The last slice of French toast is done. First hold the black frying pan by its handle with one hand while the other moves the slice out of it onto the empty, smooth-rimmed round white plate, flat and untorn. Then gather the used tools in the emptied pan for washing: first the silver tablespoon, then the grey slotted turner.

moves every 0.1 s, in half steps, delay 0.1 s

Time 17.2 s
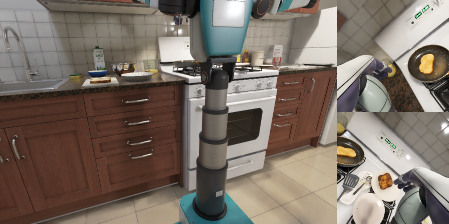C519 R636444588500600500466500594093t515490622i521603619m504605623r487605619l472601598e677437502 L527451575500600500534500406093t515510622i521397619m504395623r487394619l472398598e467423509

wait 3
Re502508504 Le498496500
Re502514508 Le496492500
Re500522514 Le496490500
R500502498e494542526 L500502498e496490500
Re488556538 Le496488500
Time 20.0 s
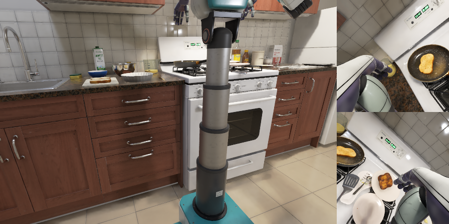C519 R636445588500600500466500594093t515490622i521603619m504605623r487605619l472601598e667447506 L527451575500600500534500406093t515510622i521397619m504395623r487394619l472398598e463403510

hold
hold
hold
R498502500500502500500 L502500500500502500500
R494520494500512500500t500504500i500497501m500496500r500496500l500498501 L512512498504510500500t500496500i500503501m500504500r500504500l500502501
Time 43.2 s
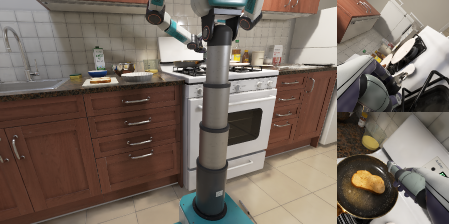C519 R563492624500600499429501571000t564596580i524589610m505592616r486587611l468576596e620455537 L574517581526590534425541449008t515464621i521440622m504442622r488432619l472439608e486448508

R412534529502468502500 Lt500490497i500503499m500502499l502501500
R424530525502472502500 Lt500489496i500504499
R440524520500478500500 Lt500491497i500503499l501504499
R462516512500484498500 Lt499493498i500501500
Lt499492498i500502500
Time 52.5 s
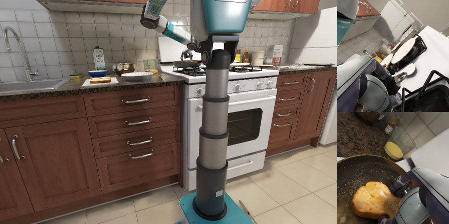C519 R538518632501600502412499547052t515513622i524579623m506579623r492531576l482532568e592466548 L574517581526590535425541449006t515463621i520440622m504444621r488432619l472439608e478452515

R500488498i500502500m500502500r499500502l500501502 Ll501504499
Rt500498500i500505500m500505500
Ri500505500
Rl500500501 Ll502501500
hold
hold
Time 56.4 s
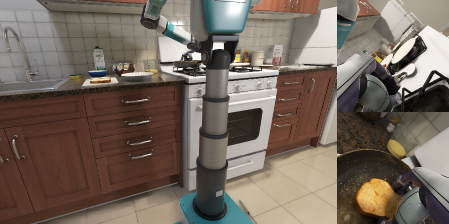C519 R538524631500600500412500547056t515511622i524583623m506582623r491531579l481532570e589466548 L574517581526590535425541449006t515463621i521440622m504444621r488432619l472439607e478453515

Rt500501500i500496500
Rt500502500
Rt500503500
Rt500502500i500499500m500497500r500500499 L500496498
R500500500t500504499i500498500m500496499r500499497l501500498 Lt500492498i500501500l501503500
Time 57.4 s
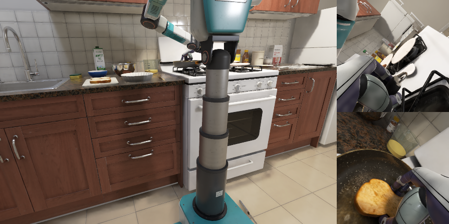C519 R538524631500600500412500547047t515516622i524578623m506576623r492529573l483531565e589466548 L574517582526590535425541449007t515464621i521439622m504444621r488432619l472439608e478453515

Rt500504500m500497500r500500497 Lm500504498l501502500
Rt500503500m500498500 Li500503499
Rr500501499l500500501 Lt500489496
Rr500501500l500500502 Ll501505499
R504500498t500502500r500501501l500501503
R506500496r499500502l500501503
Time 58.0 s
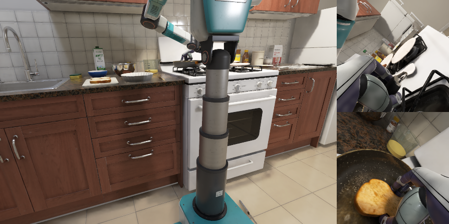C519 R538524631500600500412500547045t515516622i524577623m506575623r492530572l483531564e589466548 L574517582525590535425541449006t515463621i521441622m504444621r488432619l472439608e478453515

Li500502500l501503499
Rt500501500r500500501l500500502 Lm500505498
Rl500500502 Ll502502500
Rr500500501 Li499504499l502501500
R500498500
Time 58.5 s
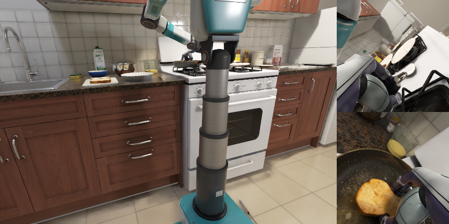C519 R538524631500600500412500547045t515517622i524577623m506575623r492530575l482531567e590467547 L574517581526590535425541449006t515463621i521439622m504444621r488432619l471439608e478453515

R500496500l501501501 Ll501505499
R500494500
R500492500
R500492498l500500501 Ll502503500
R500490498
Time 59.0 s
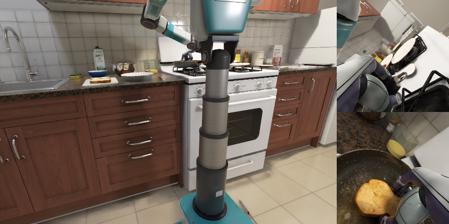C519 R538523631500600500412500547045t515516622i524577623m506575623r491530576l482532568e590467547 L574517582526590535425541449006t515463621i520440622m504444621r488432619l471439608e478453514

hold
R502496500 Ll502505499
R502498500
hold
Ll501503499
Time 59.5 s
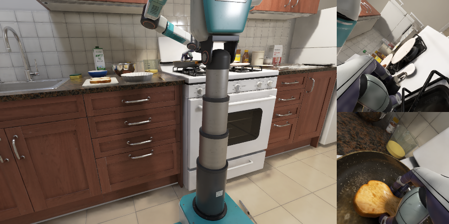C519 R538522631500600500412500547045t515516622i524577623m506575623r491530576l482532568e591467547 L574517581526590535425541449006t515463621i520440622m504444621r488432619l471440608e479453514

hold
hold
R496498498 Ll502501500
R494498498
hold
R500498500
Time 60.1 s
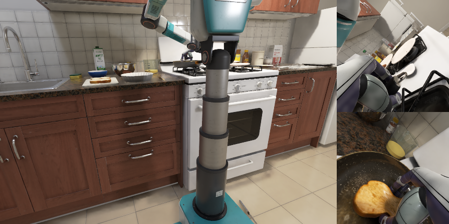C519 R538522631500600500412500547045t515516622i524577623m506575623r491530576l482532568e590467548 L574517581526590535425541449006t515463621i520440622m504444621r488432619l472439608e478453515

Ll501503499
R500496500
R500492498
R500488498 Ll502501500
R500486498
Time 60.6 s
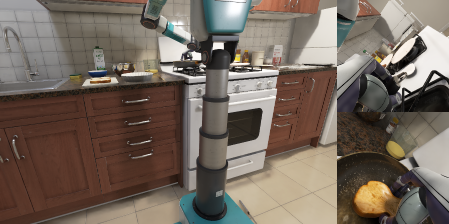C519 R538521631500600500412499547045t515516622i524577623m506575623r491530576l482532568e591467548 L574517581526590535425541449006t515463621i520440622m504444621r488432619l471439607e478453515

R500484500i500499500
R500484500
R500484498
R500486498i500501500m500503500r500501502l500501502
R500486498t500499500i500502500m500504500 L500496498
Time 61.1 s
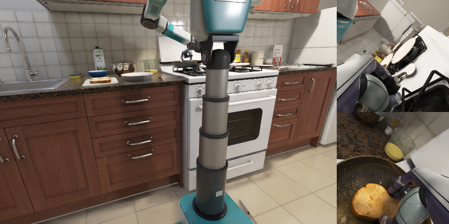C519 R538518631500600500412500547043t515517622i524576623m506574623r491530576l482532568e592466548 L574517582526590535425541449006t515463621i520440622m504444621r488432619l472438608e478453515

R500488498
R498496500 L498498500t500492497i500502499m501503498l500502500
R498500500 Lt500491497m501504498
Lt500490497i500503500l501503500
Rt500499500i500501500m500501500 Ll501504499
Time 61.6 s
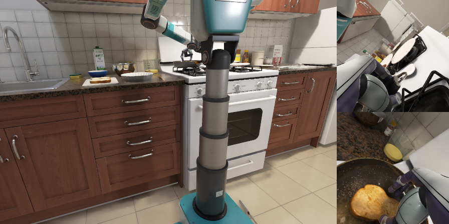C519 R538516631500600500412500547047t515517622i524578623m506578623r491531578l482533570e592466548 L574517581526590535425541449005t515463621i520440622m505444621r488432619l471438608e478453515

Rt500496500i500505500m500505500 Ll501505499
R502500498t500492500i500508500m500508500 Li500504499
Rt500490500i500510500m500510500 Ll501502500
Rt500489500i500511499m500511500 Lt500489496
Rt500489500i500510498m500511500
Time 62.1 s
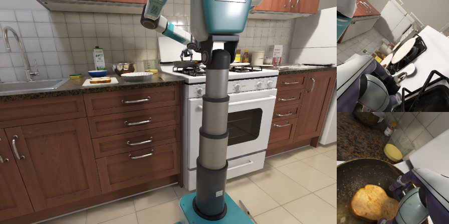C519 R538516631500600500412500547065t515508622i524588623m506587623r491531578l482533570e592466548 L574517581525590535425541449006t515463621i521440622m505444621r488432619l471439608e478453515

Rt500492500 Ll502505499
Ri500504499
hold
Rm500501500 Ll502503499
R500500498
R500514498506502496500
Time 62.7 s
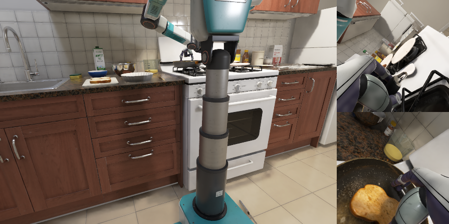C519 R538516631500600500412500547084t515498622i524596621m506597623r491531578l482533570e592466548 L574517581525590535425541449006t515463621i521440622m505444621r488432619l471439608e478453515

R500528496512504494500 Li500502500l502501500
R500532496512504494500
R502528498510504494500
R500516498 Lt500492497m500503498l501503500
R500506498502502498500 Lt500494498i500503499m500502499
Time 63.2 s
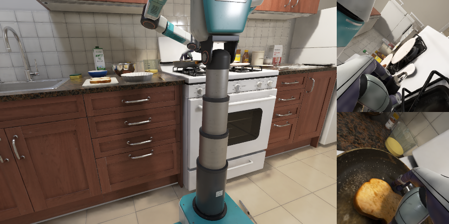C519 R538523631505599509413500550084t515498622i524597621m506597623r491531578l482533570e594472545 L574517581526590535425541449006t515463621i521439622m505444621r488432619l472438608e478453515

Ll501504499
Rt500501500i500499500m500498500 Lt500492498l502505499
Rt500504500i500495501m500495500 Lt500490496i500503499m500503498l501504499
Rt500508500i500492502m500492500 Lt501488495i500504499l501502500
Rt500510500i500491501m500490500 L500498500l502501500
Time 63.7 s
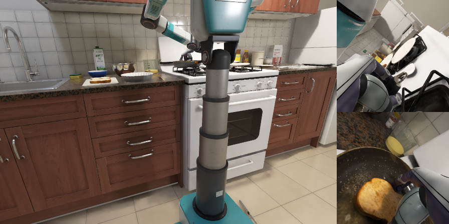C519 R538523631505599509413500550079t515500622i524594622m506594623r491531578l482533570e594472545 L574517581525590535425541449006t515464621i521440622m505444621r488432619l471440608e478453514

R502498500t500510500i500491501m500495500 Lt500490497m500504499l502503500
Rt500502500m500495500 Ll502505499
Rt499500500 Ll502506499
Rt499500500i500499500m500497500 Ll502505499
Rt500503500 Lt500489496l502503499
Rm500498500r500500499
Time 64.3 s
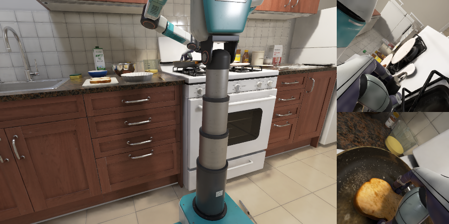C519 R538523631505599509413500550061t515508622i524584623m506585623r491531578l482533570e595472545 L574517581526590535424541449006t515463621i521440622m505444622r488432619l472440608e478453515

Rt501505500i500498500m500497500r500499496l501499498 Ll502502500
R498498498502496500500m500496500l501499497 Ll502501500
R498498498504490500500i500497500r500499496l501499496 Lt500490497l502502500
R500498498504484500500t500504500m500497500r500499496l501500497 Lm500504498l502505499
R500498498506482498500r500499496l501500497 Ll502506499
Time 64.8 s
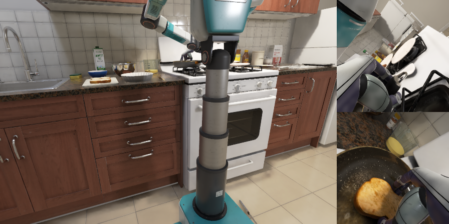C519 R538523631505599511411499546055t515512622i524582623m506582623r492530575l482531566e595472545 L574517581525590535425541449006t515463621i521440622m505444622r488432619l472439608e478453515

R500498498506480498500t500502500i500498500l501500499
R500500498506478498500r500500499l501500501 Ll502503499
R500498498506478500500m500498500
R500498498508478500500r500500501l500500502 Li500502499
R502498498508478498500r500500501l500500503 Ll502501500
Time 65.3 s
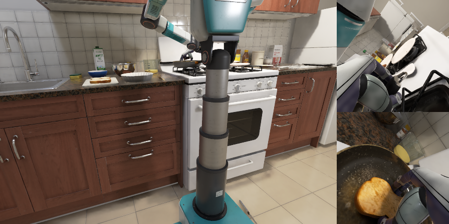C519 R538523631503599517404498529053t515513622i524581623m506581623r492530573l483531565e594471546 L574517581526590535425541449006t515463621i521440622m505444621r488432619l472439608e478453515

R500498498506478498500r500501502 Li500502500
R500498498506478498500l500501502
R500498498506478498500 Ll501504499
R500498498506478498500l500501501 Li499505499l501505499
R500496496508478498500 L502496498l501504499
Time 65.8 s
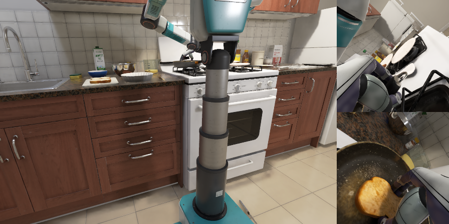C519 R538523631501597524400499509053t515513622i524581623m506580623r492531575l482532568e593469547 L574517582526590535425541449006t515463621i521439623m505444622r488432619l472438608e478453515

R500498498506482500500r499500500l501500501 Ll502501500
R500500500504484500500 L498498500
R498498498504486500500
R498498498504490498500 Lt500493498i500501500m500502499l501503500
Rt499498500i500502500m500503500r500500501l500500501
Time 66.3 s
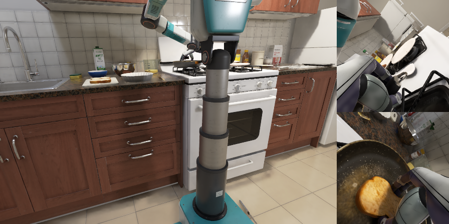C519 R538523631496596529400499490053t516513622i524581623m506580623r491531576l482532568e590465548 L574517581526590535425541449006t515463621i521439622m505444622r488432619l472438608e478453515

Rt499491500i500510499m500511500l500501502 Li500502500l501504499
R504500498t500487500i500515499m500516500r500500502 Lt500491496i500504499m500503498l501505499
Rt500488499i500513498m500514499 Lt500489496i500505499m500504498l501504499
Rm500508500 Lt500488495l501502500
R500498500m500503500 Li500503499
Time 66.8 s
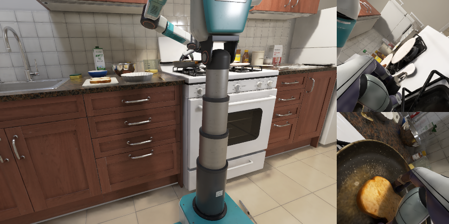C519 R538523631497596529401500489079t515501622i524594622m506594623r491531578l481532570e590465548 L574517581525590535425541449006t515463621i521440622m505444621r488432619l472440608e478453515

Lt500489496
R500496500 Li500504499l501505499
R500484498 Lt500490497
R500468498 Li500502500l502505499
R500454498 Ll502503499
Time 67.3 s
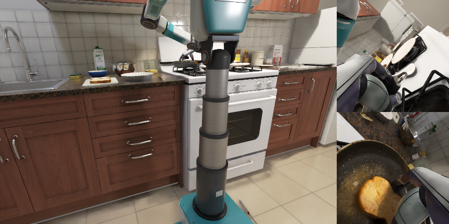C519 R538520631497596529401500490084t515498622i524597621m506597623r491531578l482532570e592466548 L574517581526590535425541449006t515463621i521440622m505444621r488432619l471440608e478453515

R500444498 Ll502502500
R500446500e520490508 Li500504499
R500456500
R500474498 Ll501505499
hold
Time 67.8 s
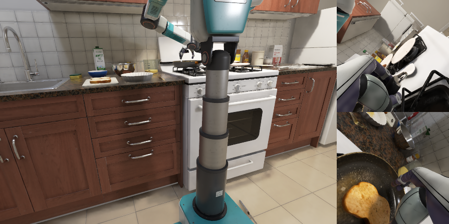C519 R538509631497596529401500490084t515498622i524597621m506597623r491531578l482532570e595464549 L574517581525590535425541449006t515463621i521440622m505444621r488432619l472439608e478453515

hold
Ll502503499
hold
Ll502502500
hold
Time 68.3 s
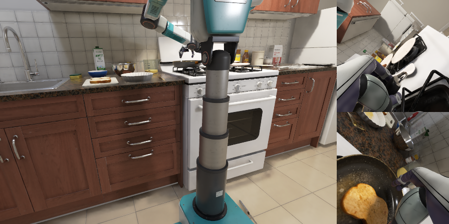C519 R538508631497596529401500489084t515498622i524597621m506597623r491531578l482532570e596464549 L574517581525590535425541449006t515463621i521440622m505444621r488432619l472439608e478453514

R506500502
R508498502 Ll502505499
hold
hold
L498498498l502503499
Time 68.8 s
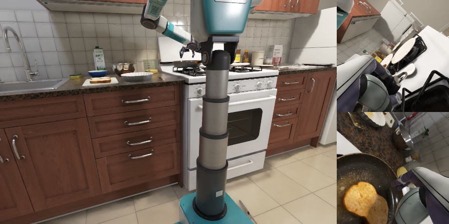C519 R539508631497596529401500490084t515498622i524597621m506597623r491531578l482532570e596464550 L574517582526590535425541449006t515463621i521440622m505444621r488432619l472440608e478453515

R498498498t500501500i500499500 Lt500491497i500502499l501502500
R508480494496508500500t500502501 Lt500496499i500501500m500501499l501501500
R522456490492520500500t500505501i500498501m500498500r500500497l501499499 Lt500501500i500499500m500499500l500501500
R536440486490530502500t500501500i500501500r500500499l501500501 Lr500499500l500500499
R544434484490536502500i500499501 Lm500499500r500498500l500499500
R550440480490536502500r500500501 Lt500499500i500499500m500499500
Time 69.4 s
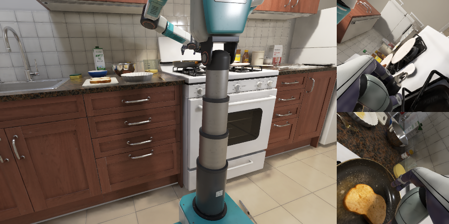C519 R545498629501597524400499507080t515501622i524596621m506596623r491531578l482532570e606465549 L574517581526590535425541449011t516466622i521439623m504443622r488432619l472439608e478453515

R556446478490536504500 Lt500500499i500497500m500498500r500497500l500497500
R564458474490538504500 Lt499505499i500491500m500493500r500494500l500493500
R570464475492538504500 Lt499511499i500489500m500486500r500490500l499488500
R574474471494538504500 Lt499516500i500487500m500485501r500488500l500487499
R578480469494538504500 Lt500514500i500488500m500486501r500488500l500488499
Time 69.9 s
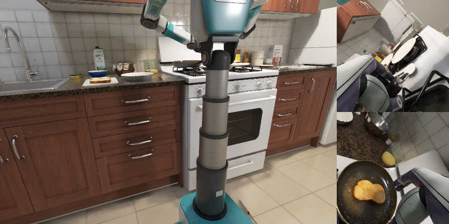C519 R560487623504599516407498538080t515500622i524594622m506596623r491531579l482532570e620468545 L574517582526590534425541448023t515471621i521431623m504435622r488425619l471431608e478452515

R582486467494538504500 Lt500509501m500491501l501491498
R586488465494538504500 L500496496
R586490465494536504500 L492472488t500501500i500499500r500500501
R586492469496536504500 L480444480i500501500r500502500
R582490469496538504500 L458426474498496500500r500503500e448436492
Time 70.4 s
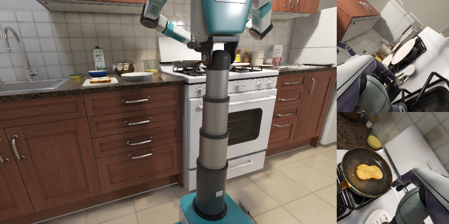C519 R585483614505599509429497570080t515500622i524594622m506596623r491531579l482532570e644470532 L573513580525590534425541448050t515485622i521419623m504421623r488414619l472418606e474448514

R582490465494538506500 L438424468498492498500r500503500e432434480
R584490465494538504500 L422434467498488498500r500503500
R586492465496536504500 L412448471496486498500r500503500
R586494461496538504500 L404460475494484498500
R582498455494538504500 L400466479494482496500
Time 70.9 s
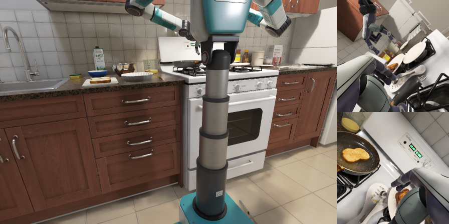C519 R606480606503600505455497589080t515500622i524594622m506596623r491531579l482532570e658467521 L556497573524591535430541441049t515485622i521420623m504420623r488418619l472418606e458436507

R576504449494538502500 L398472479494480496500r500501500
R572512443494538502500 L396474481494480498500e432468436
R568520434494538502500 L396476481494480498500e442464436
R565526426494536502500e507548426 L398476479494480498500
R561532420494536502500 L398478475494480498500
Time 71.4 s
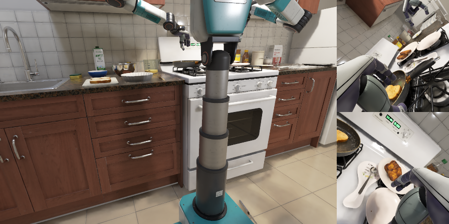C519 R626483591500600499490500599080t515500622i524594622m506596623r491531579l482532570e670466503 L528489567520592534444540428049t515485622i521420623m504420623r488419619l472418606e439429490

R557540412494538502500 L396484471494478498500
R553542410492538500500 L396484469496478498500
R551544408492536500500 L398488465496478498500
R551544408492536500500 L400490463496478500500e469482416
R551546408492536502500 L402494459494476500500
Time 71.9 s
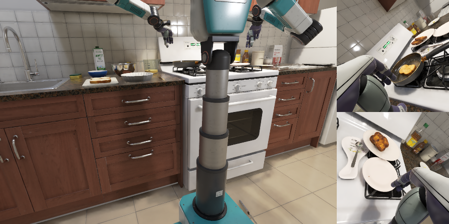C519 R642492568497600496524505597080t515500622i524594622m506596623r491531579l482532570e667482480 L500485559516593534461538416049t515485622i521420623m504420623r488419619l472418606e426425467

R549546408494536502500 L404496455496476500500
R547548406494536502500 L404502451496476500500
R543552408492536502500 L402502451496476500500
R539558410492536502500e459516410 L404500449496476500500
R531566416492536502500 L406500449496476502500
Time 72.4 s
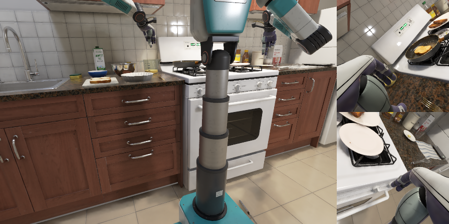C519 R655505544493599492555511583080t515500622i524594622m506596623r491531579l482532570e658491454 L473484546509594533481534408049t515485622i521420623m504420623r488419619l472418606e421425441

R523574420492534502500 L406504453496476502500
R511580426492532502500 L404504455496476500500
R503586430494532502500 L404502453496474500500
R492592438494528502500e442504442 L404500451496474502500
R486594444494526504500e476480448 L404502451496476502500
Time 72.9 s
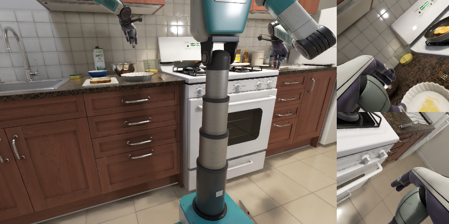C519 R660526522487599489578517560080t515500622i524594622m506596623r491531579l482532570e642495433 L447485533501595531503531405049t515485622i521420623m504420623r488419619l472418606e423431417

R484596448494526504500e492474456 L402502449496476500500
R482596448494526504500e474492468 L404500449496476500500
R480596450494524504500e476496476 L406502449496474500500
R478598454494522504500e502484484 L406504447496474500500
R478598456494520502500e522480494 L412506439496474502500
